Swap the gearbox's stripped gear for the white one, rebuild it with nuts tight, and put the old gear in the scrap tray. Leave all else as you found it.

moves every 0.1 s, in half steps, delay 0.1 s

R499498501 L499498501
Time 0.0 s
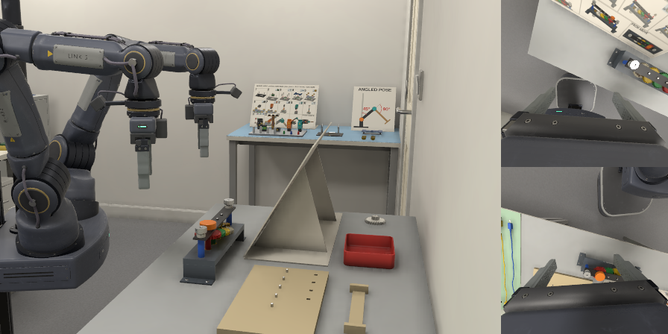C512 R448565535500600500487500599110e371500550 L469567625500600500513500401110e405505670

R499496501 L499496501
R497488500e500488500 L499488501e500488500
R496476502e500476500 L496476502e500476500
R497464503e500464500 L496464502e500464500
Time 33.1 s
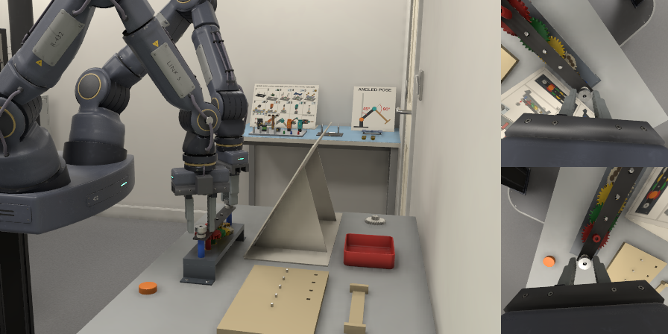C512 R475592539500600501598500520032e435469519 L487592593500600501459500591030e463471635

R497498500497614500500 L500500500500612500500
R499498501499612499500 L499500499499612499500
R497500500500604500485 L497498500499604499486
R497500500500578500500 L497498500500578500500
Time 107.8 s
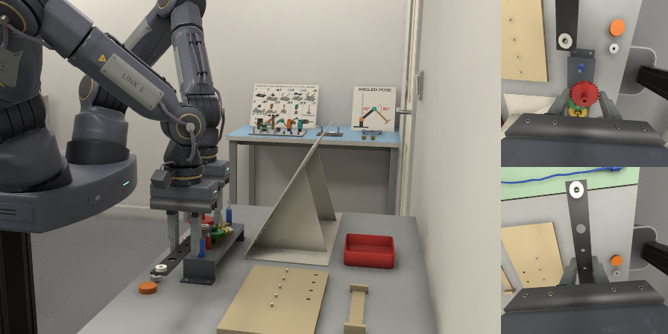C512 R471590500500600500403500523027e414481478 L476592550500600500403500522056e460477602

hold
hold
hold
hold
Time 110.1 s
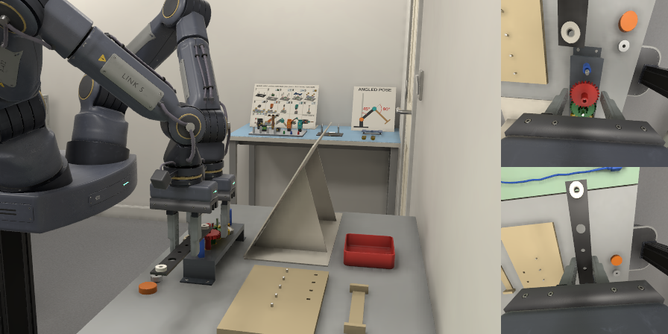C512 R471590499500600500403500523027e414481478 L477599550500600500403500522068e462481600

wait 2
R499498504 L499492504
R499496510 L499480504
R501496520 L498472511500486500471
R503496530 L495474527500462500500
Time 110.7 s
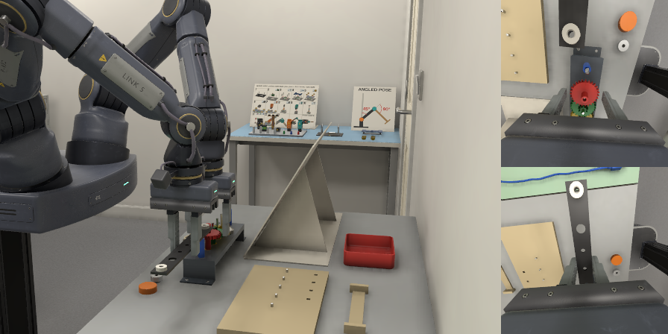C512 R471590501500600500403500523027e415481479 L478596551500600500402500521068e461478601

R504496541 L493480544500436500500
R506494553 L491484559500414500500
R508496560 L491488564500404500500e464462508
R507496565 L491492567500398500500
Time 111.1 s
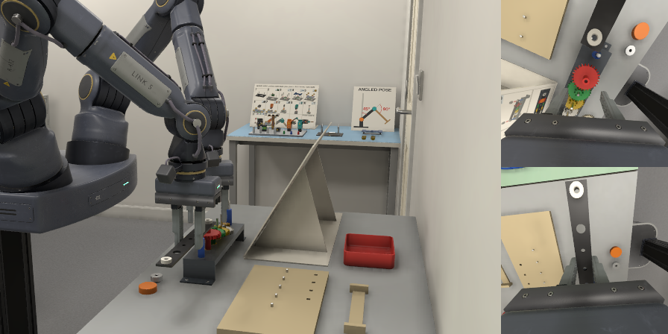C512 R473589510500600500403500523027e420481482 L476592561500600500405500470047e454470604

R507496568 L491498567500396500500
R508496569 L490504569500398500500
R510496570 L490510569500400500500
R510496570 L491514570500396500500
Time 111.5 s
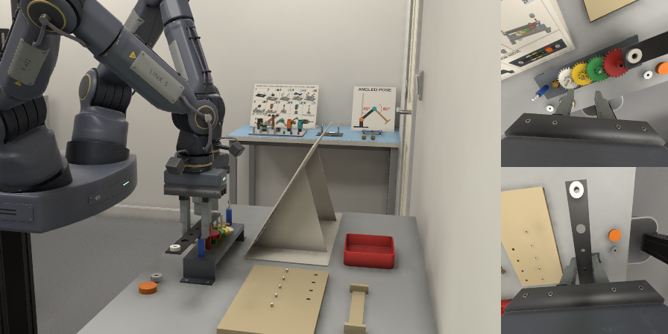C512 R474589522500600500403500523027e425480487 L475592573500600500444500417039e449466605

R510496570e536510526 L491518570500396500500
R508498569 L490522569500398500500
R507500568 L490522566500398500500
R508502566 L491522567500398500500
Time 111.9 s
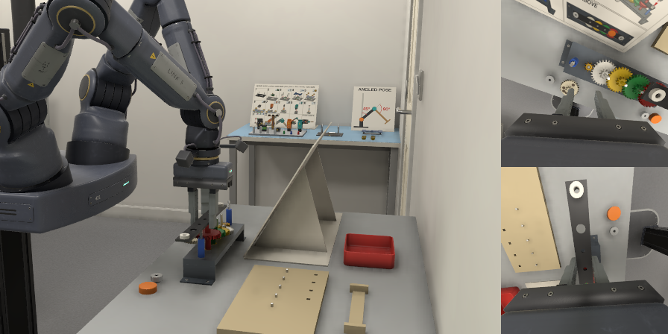C512 R477588539500600500403500523027e435482495 L473597589500600500527500404039e448465604

R510502567 L491524567500400500500
R510502570 L490526569501398501500
R508504569 L490528563500406500500
R508504563 L492528552500422500500
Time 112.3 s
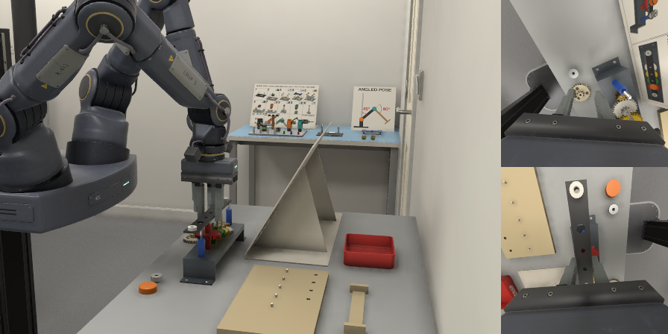C512 R479589551500600500403500523027e441483502 L471601602500600500581500441039e451467605

R506504553e527516530 L494528534500450500500
R504506544501498499500 L497526516500478500500
R502506531 L497518503
R503504521 L499508499
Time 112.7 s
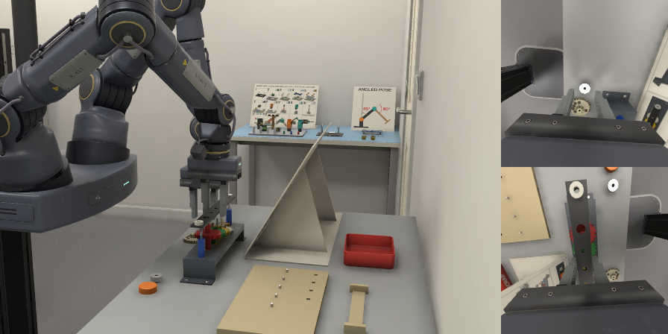C512 R480591563500600500403500523027e447486509 L470608610500600500598500478039e458472609

R499502513
hold
hold
hold
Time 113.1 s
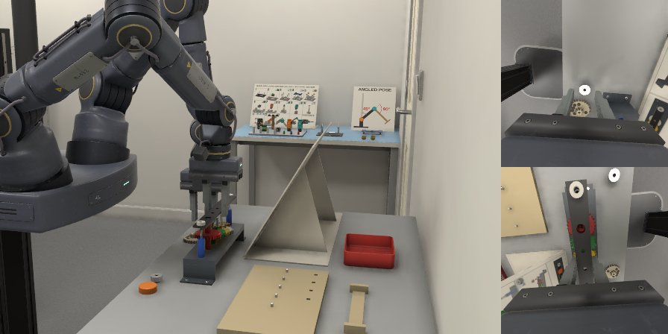C512 R481592566500600501403500522027e448487511 L470609609500600500597500478039e460473609

hold
hold
L499498499
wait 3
R499500501499500501500
R500502500
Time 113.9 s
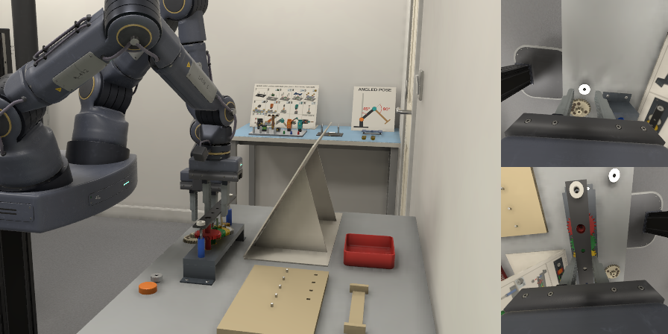C512 R481592566500600501403500522027e448487511 L470609609500600500597500477039e459472608

R500504500
R499506499
R497510500
R497510500
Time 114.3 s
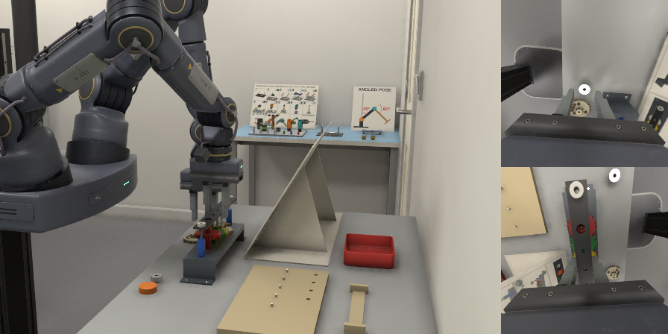C512 R481593566499600500403499522027e449488512 L470609609500600500597500477039e459472608

R499510501
R499510501
R497510500
R499510499
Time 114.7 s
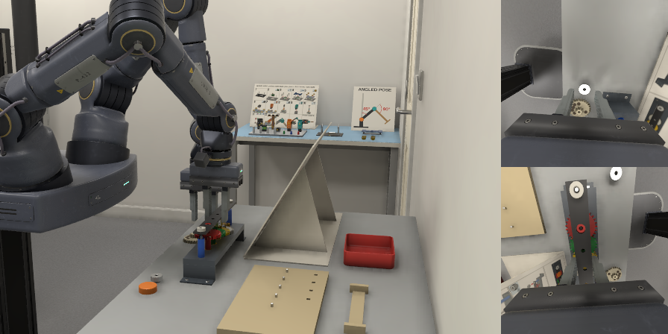C512 R481596566499600500403499522027e450490512 L470609609500600500597500477039e459472608

R500508500
R499510501
hold
R497502500
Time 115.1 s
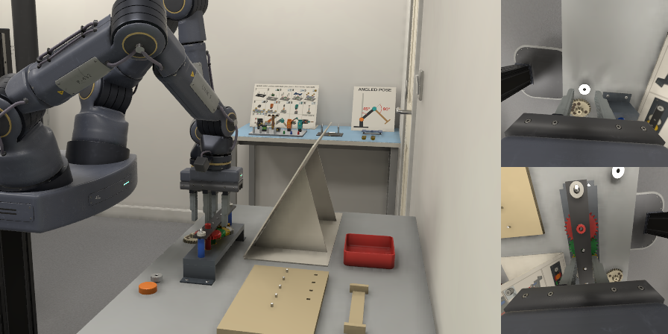C512 R481598566500600500403499522027e451491513 L470609609500600500597500477039e459472608

hold
hold
R499500501499500499515
hold
R499500499500500500500
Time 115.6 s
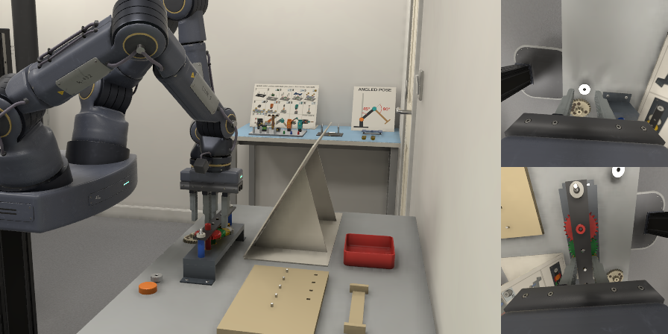C512 R481598566500600500403500523027e451491513 L470609609500600500597500477039e459472608

L500500500
hold
R499500501
hold
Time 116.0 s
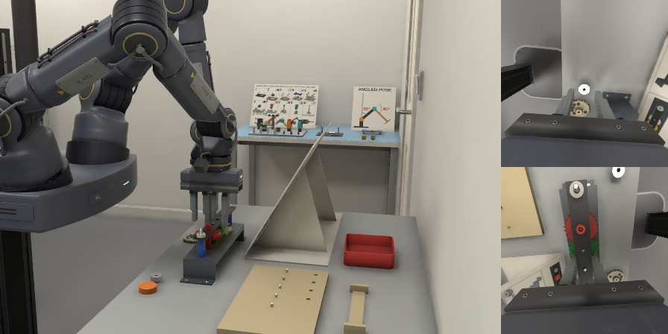C512 R481598566500600500403500522027e451491513 L471609609500600500597500477039e459473608

hold
hold
hold
R497492500
R497478500
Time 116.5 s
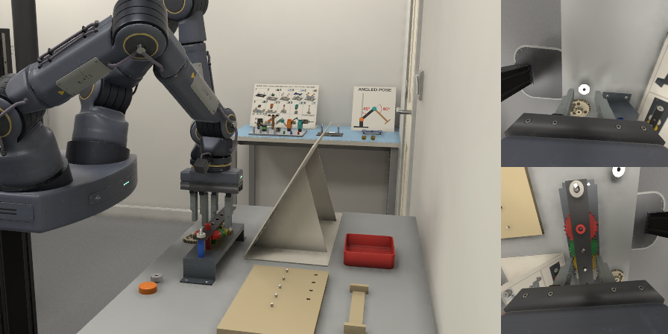C512 R481598566500600500403500523042e451490513 L471609609500600500597500477039e459473608

R493468493500500500497
R483464480
R465466458
R444472434e447464445
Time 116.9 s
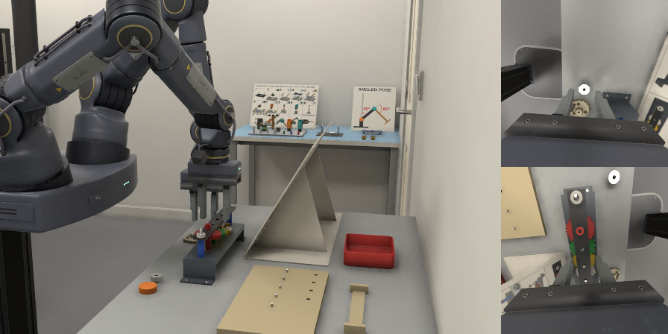C512 R479593564500600500403500522042e448487511 L471609609500600500597500477039e459473608

R430488419e440468438
R427510417e444478445
R428524418e450484451
R428528418e452488455
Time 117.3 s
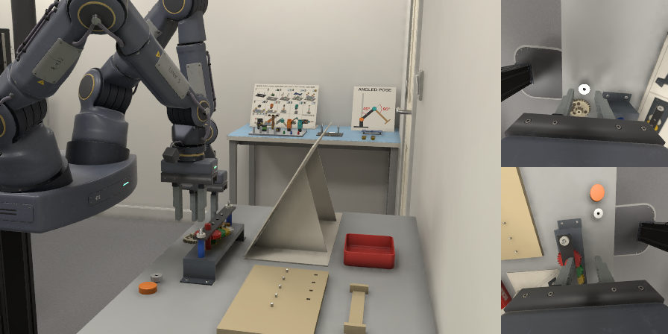C512 R464591546500600500403500522039e433478496 L471609609500600500597500477039e459473608

R439544427e472504465
R454574446e510532477
R473578470e533546489
R488554492e531538498
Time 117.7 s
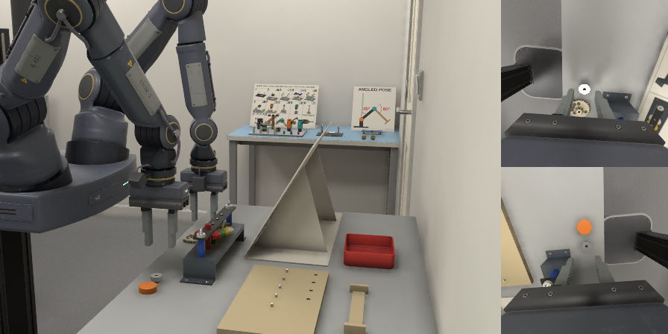C512 R453603532500600500403500522039e432483491 L470609609500600500597500477039e459473608

R496528499
hold
hold
hold
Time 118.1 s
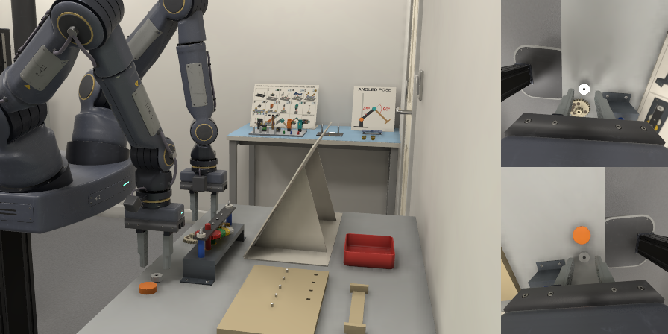C512 R452609531500600500403500523039e435486491 L471609609500600500597500477039e459473608

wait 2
R499514501 L497514500
R499530501 L497530500501500499500
R500532503 L499532501
R499526501 L499528501
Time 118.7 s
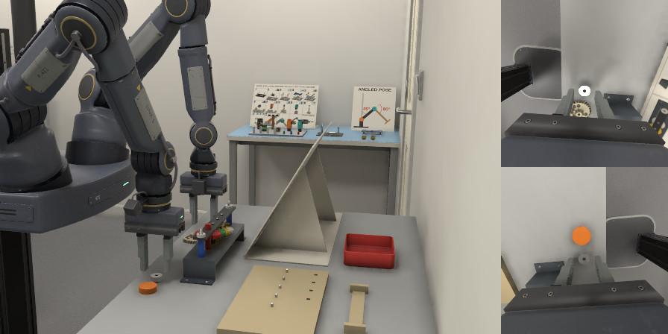C512 R452612532500600500403500523039e437488491 L470612609500600500597500477039e462475608

R499516501 L499516501
hold
hold
hold
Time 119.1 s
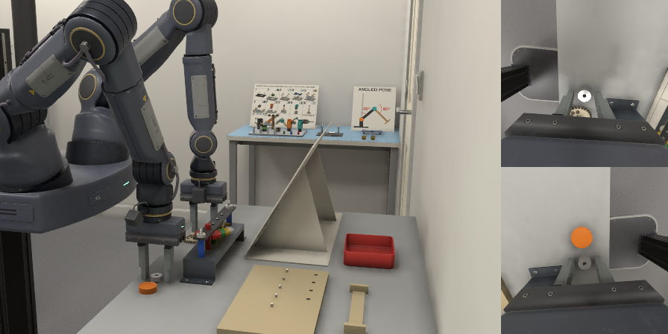C512 R452616532500600500403500523039e439492491 L470616609500600501597500477039e465479608

R497500500499500499475 L499500501500500500475
hold
R499500501
L499500501
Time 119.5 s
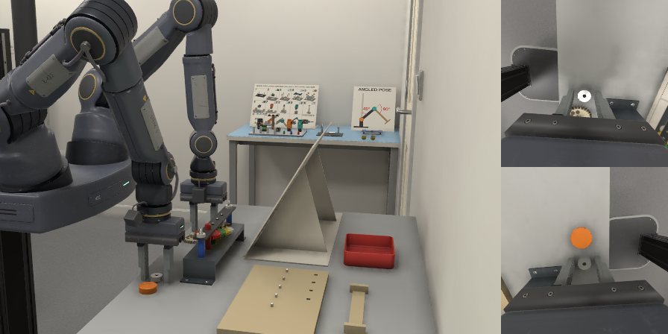C512 R452616532500600499403500523037e439492492 L470616609500600501597500477039e465479608

hold
hold
hold
hold
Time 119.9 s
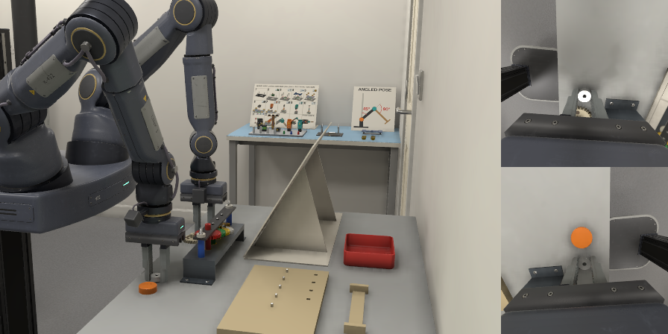C512 R452616532500600499403500523023e440492492 L470616609500600501597500477023e465479608

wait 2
R499482501 L497480500
R499464501501496501500 L500458497500498500500
R507450504501476501500 L511434488499488499500
R517448507500450500500 L523424477500478500500
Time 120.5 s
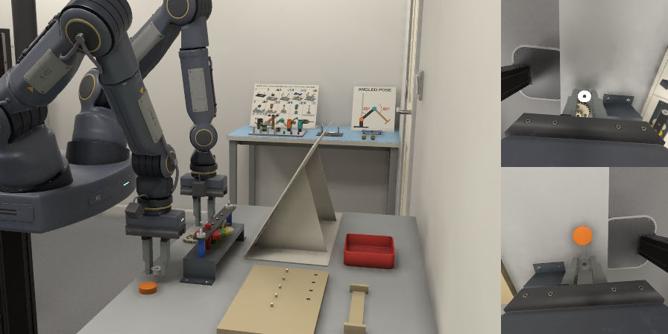C512 R453611532500600500402500519023e437489492 L471610609500600500598500479022e462475608

R530442511500426500500e472476489 L536416465500466500500
R538440512500410500500e474486485 L544414456500458500500
R538442512500404500500e478492486 L547426453500456500500
R539442513500402500500e484494488 L548442455500456500500
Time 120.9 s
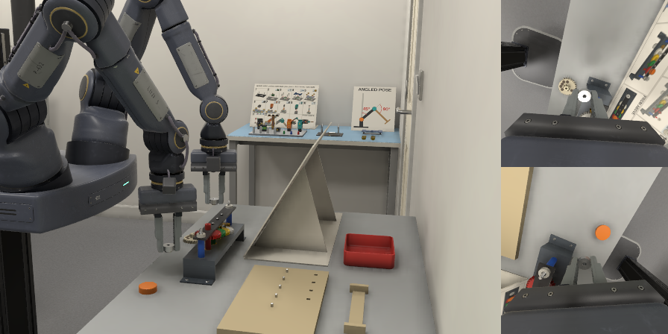C512 R460599534500600500407500463023e431483490 L479593601500600500600500505022e444465600

R539446513501402501500e489502488 L540476464500462500500
R541454515501400501500e498510487 L531502471500470500500
R539468516501400499500e508520491 L516510485500484500500
R538482515501406499500e515526492 L504504496
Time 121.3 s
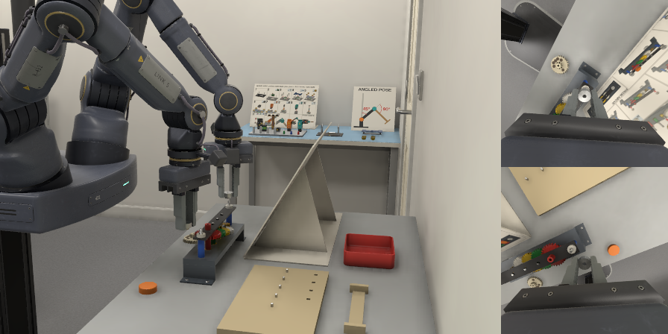C512 R469588537500600500464500407023e429484487 L487589593499600500595500531022e439468590

R530498511500420500500e521530494
R525508508500436500500e522530496
R513508506499464499500e514520499
R503504503499488499500e506508500
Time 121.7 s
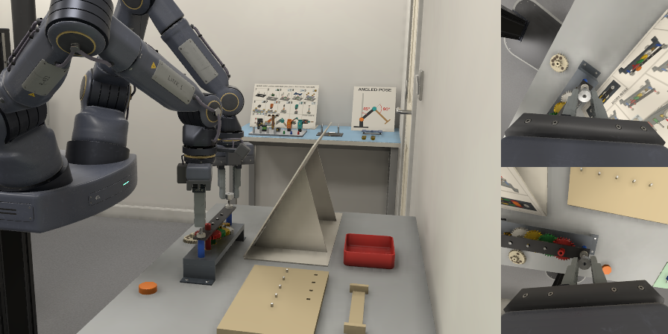C512 R475588538499600500507500400023e433489486 L487589593500600500595500531023e439468590

hold
hold
hold
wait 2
R499500501 L500500503
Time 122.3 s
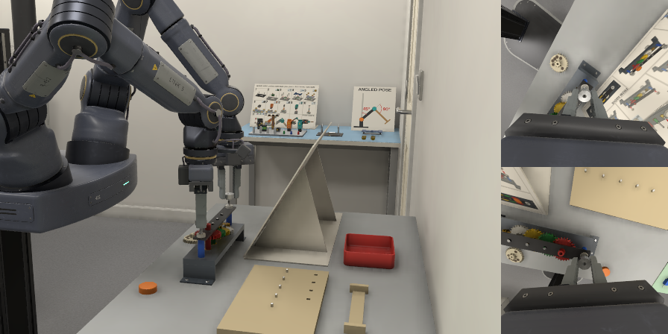C512 R475589539500600500509500400023e433490486 L487589593500600500595500531023e439468590

R499504501 L500504503
R499506501 L499506501
R499506501 L499506501
R499506501 L499506501
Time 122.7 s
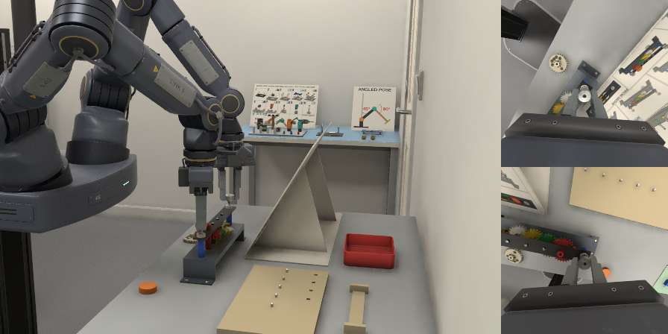C512 R475590539500600500509500400023e434490486 L487590593500600500595500530023e440469590

R499508501 L499508501
R499508501 L499512501
R499506501 L499514501
R499496501 L499498501
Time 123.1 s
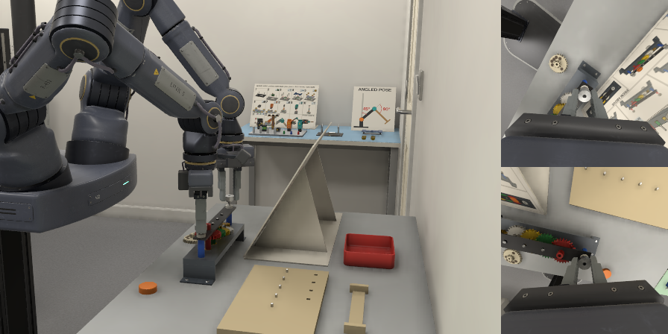C512 R475592539500600500509500400023e435491486 L487591593500600500595500530023e440469590

hold
hold
hold
hold
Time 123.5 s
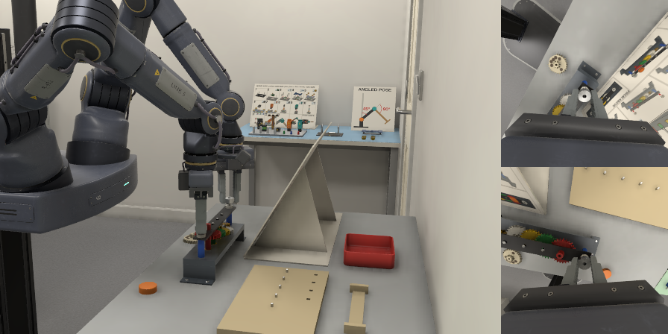C512 R475592539500600500509500400023e434491486 L487591593499600500595501531022e441470590

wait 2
R499500501
L497502500
L499504501
L499508501
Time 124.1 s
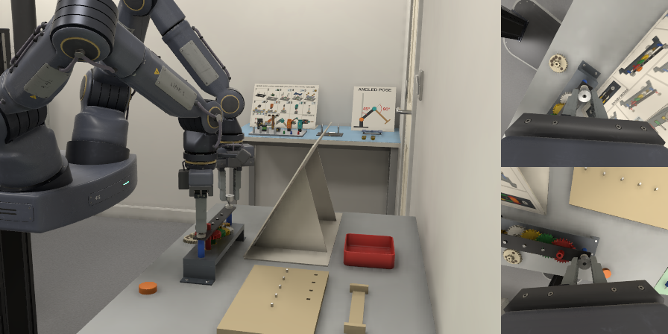C512 R475591539500600500509500400023e434491486 L487590593500600500595500531022e440469590

L499510501
L499512501
L499500501
hold
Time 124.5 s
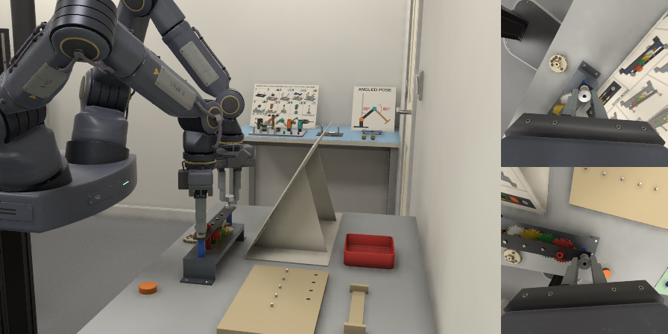C512 R475591539500600500509500400023e435491486 L487592593499600500595500530022e440470590

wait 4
L499498501
hold
hold
L497502500
L497504500
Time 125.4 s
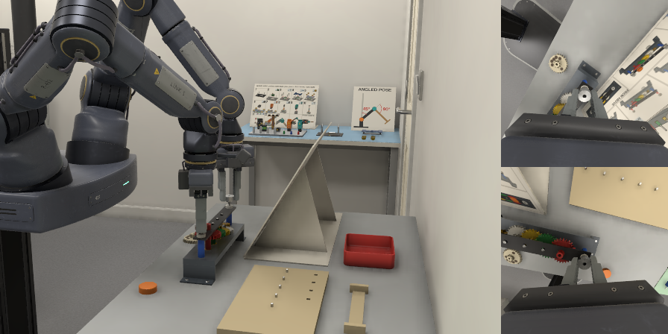C512 R475591539500600500509500400023e434491486 L487590593500600500595500530022e440469590

L497506503
L499506501
hold
hold
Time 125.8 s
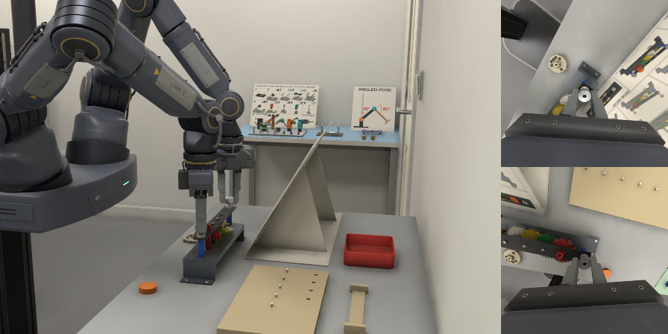C512 R475591539500600500509500400023e434491486 L487592593500600500595500531022e441470590

R499500501500546500500 L499498501500540500500
R499502501500592500500 L499500501500582500500
R499502501499610499500 L499500501500598500500
R499500501499612499500e503482518 L499500501500600500500
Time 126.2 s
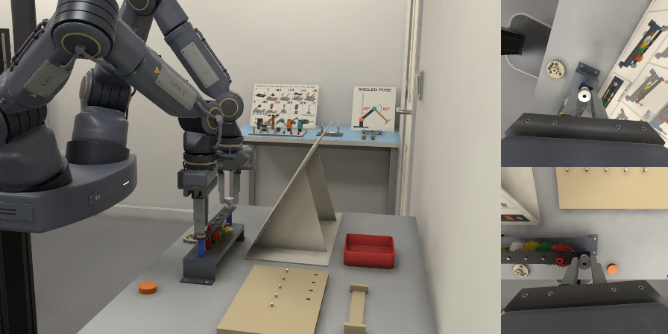C512 R475592539500600500477500403023e435489488 L487592593500600500600500502022e443468593

R497500500500610500500 L499500501500600500500
R497500500500614500500 L499500501499602501500
R497500500499614501500 L501500501499600501500
R499500501499614501500 L501500501500600500500
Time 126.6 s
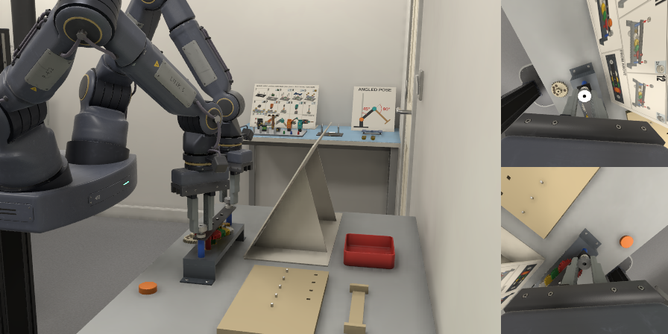C512 R475592539500600500413500451023e435484492 L487592593500600500575500434022e447466602

R499500501500610500500 L501500501499598499500
R499500501500612500500e501482523 L501500501500600500500
R499500501499614501500 L501500501500600500500
R499500501500612500500 L500500500499598499500
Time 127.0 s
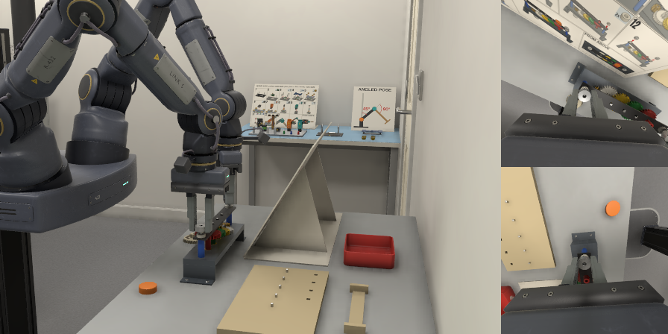C512 R475592539500600501409500541023e435478499 L487592593500600500501500400022e453465612

R499500501500612500500 L501500499499600499500
R499500501500612500500 L501500499500600500500
R499500501500612500500e503484530 L501500499500600500500
R499500501500614500500 L501500499499602501500
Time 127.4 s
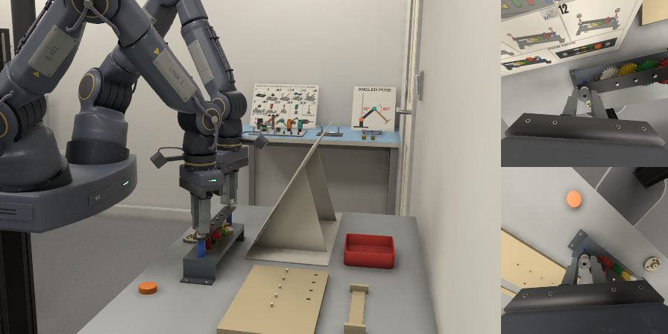C512 R475592539500600500459500591023e435475505 L487592593500600501441500419022e456466617

R499500501500612500500 L501500499497600500500
R499500501500610500500 L501500499499598499500
R499500501500614500500 L501500499499600499500
R499500501500614500500e504488538 L500500497499600499500
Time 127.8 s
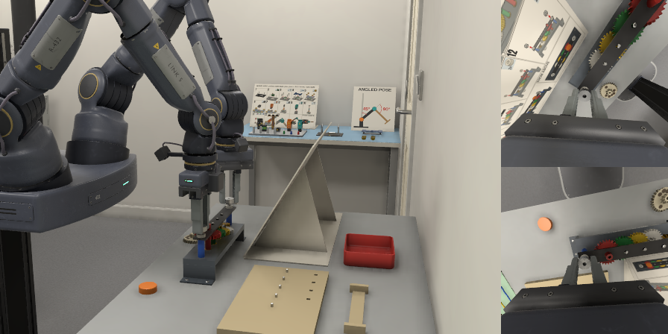C512 R475592539500600500550500587022e435470515 L487592593500600501401500490022e461468627

R499500501500612500500 L500500497499600499500
R499500501500612500500 L500500497500600500500
R500500500500610500500 L500500497500598500500
R500500500500606500510 L499500499499594501510
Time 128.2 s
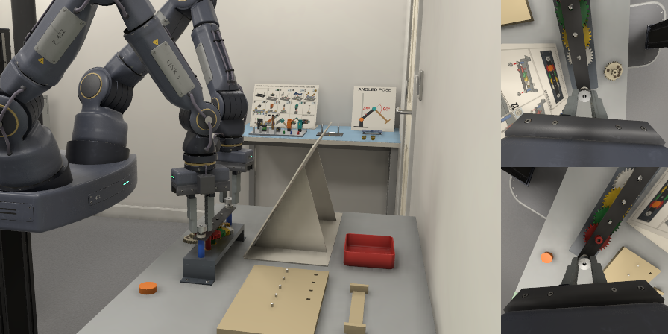C512 R475592539500600500595500531022e436468521 L487592593500600501415500552022e464470632

R500500500499578499509e503496527 L499500499499570501509
R500500500499544499500 L499500499500540500500
R500500500500518500500 L499500499500518500500
hold
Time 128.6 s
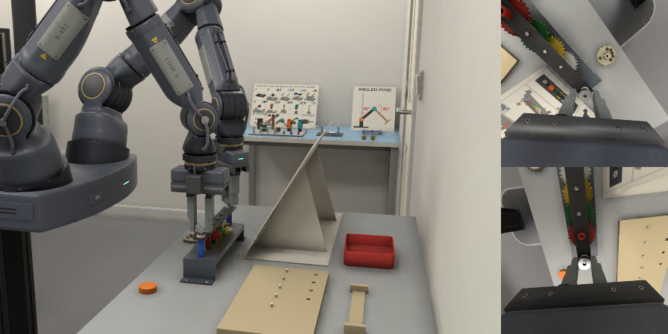C512 R475592539500600500597499474028e436466527 L487592593500600500452500588032e466472637

R497498500
hold
R497498500
hold
hold
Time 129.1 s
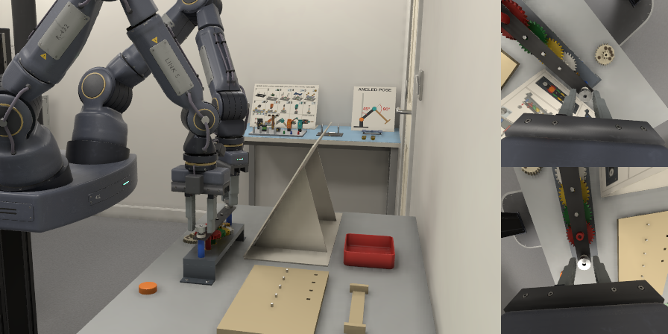C512 R475592539500600500596500472031e436466527 L487592593500600500454500589031e466472637

R497498500500454500500 L497500500500454500500
R497500500500406500500 L497500500500408500500
R497500497500390500500 L497498500500390500500
R499500499500388500500 L497498500500386500500
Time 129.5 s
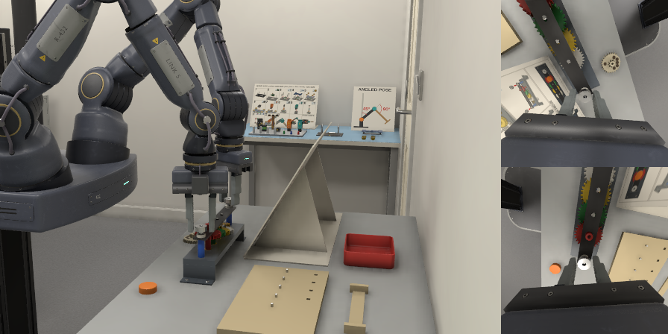C512 R475592539500600500599500515031e436467524 L487592593500600500421500562031e465471635

R499498501500388500500 L497498500500386500500
R499498501500388500500 L497500500501388499500
R497498500500386500500e500520452 L499500501501388499500e477488453
R497500500500386500500 L500498500500386500500
